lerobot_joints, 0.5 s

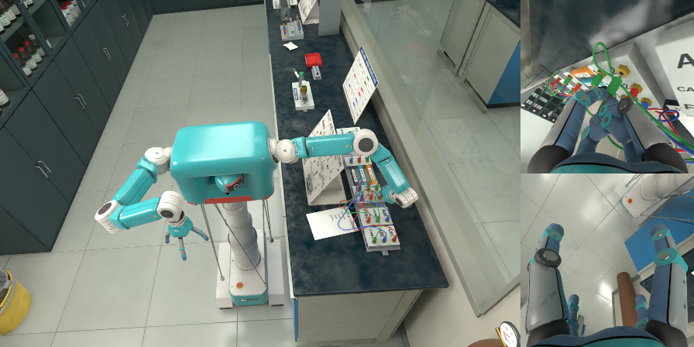R joints 86 40 -46 103 99 -115 -7, 401 -120 1176, 0 0 -100, 0 100 0, 126, tips 0 -73 123, 72 0 123, 0 72 123, -72 0 123. L joints 53 103 -112 72 -67 85 -22, 68 719 938, -70 -14 -70, 69 12 -71, 0, tips 0 -18 96, 8 0 124, 0 16 67, -7 0 124. Torso joints 501. Base. Camera 1050 222 2226, -67 -5 -74, 3 100 -8
{"right_j1.pos": 86.3, "right_j2.pos": 40.1, "right_j3.pos": -46.3, "right_j4.pos": 103.0, "right_j5.pos": 99.4, "right_j6.pos": -114.8, "right_j7.pos": -7.2, "right_grip.pos": 100, "right_thumb_x.pos": 0.0, "right_thumb_y.pos": -72.6, "right_thumb_z.pos": 123.2, "right_index_x.pos": 72.4, "right_index_y.pos": 0.0, "right_index_z.pos": 123.3, "right_middle_x.pos": 0.0, "right_middle_y.pos": 72.4, "right_middle_z.pos": 123.3, "right_ring_x.pos": -72.4, "right_ring_y.pos": 0.0, "right_ring_z.pos": 123.3, "left_j1.pos": 53.3, "left_j2.pos": 102.9, "left_j3.pos": -111.6, "left_j4.pos": 72.1, "left_j5.pos": -66.6, "left_j6.pos": 85.4, "left_j7.pos": -22.2, "left_grip.pos": 0, "left_thumb_x.pos": 0.0, "left_thumb_y.pos": -17.6, "left_thumb_z.pos": 95.5, "left_index_x.pos": 7.9, "left_index_y.pos": 0.0, "left_index_z.pos": 124.3, "left_middle_x.pos": 0.0, "left_middle_y.pos": 16.5, "left_middle_z.pos": 67.4, "left_ring_x.pos": -7.3, "left_ring_y.pos": 0.0, "left_ring_z.pos": 124.0, "t1.pos": 501.0, "forward.pos": 0.0, "left.pos": 0.0, "turn_left.pos": 0.0}

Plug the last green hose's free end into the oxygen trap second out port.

{"right_j1.pos": 86.4, "right_j2.pos": 40.0, "right_j3.pos": -46.3, "right_j4.pos": 102.9, "right_j5.pos": 99.4, "right_j6.pos": -114.8, "right_j7.pos": -7.2, "right_grip.pos": 100, "right_thumb_x.pos": 0.0, "right_thumb_y.pos": -72.5, "right_thumb_z.pos": 123.2, "right_index_x.pos": 72.3, "right_index_y.pos": 0.0, "right_index_z.pos": 123.3, "right_middle_x.pos": 0.0, "right_middle_y.pos": 72.3, "right_middle_z.pos": 123.3, "right_ring_x.pos": -72.3, "right_ring_y.pos": 0.0, "right_ring_z.pos": 123.3, "left_j1.pos": 52.4, "left_j2.pos": 101.7, "left_j3.pos": -111.9, "left_j4.pos": 71.2, "left_j5.pos": -65.9, "left_j6.pos": 84.8, "left_j7.pos": -22.4, "left_grip.pos": 0, "left_thumb_x.pos": 0.0, "left_thumb_y.pos": -23.3, "left_thumb_z.pos": 85.2, "left_index_x.pos": -2.2, "left_index_y.pos": 0.0, "left_index_z.pos": 119.5, "left_middle_x.pos": 0.0, "left_middle_y.pos": 17.2, "left_middle_z.pos": 77.8, "left_ring_x.pos": 3.4, "left_ring_y.pos": 0.0, "left_ring_z.pos": 118.3, "t1.pos": 501.0, "forward.pos": 0.0, "left.pos": 0.0, "turn_left.pos": 0.0}
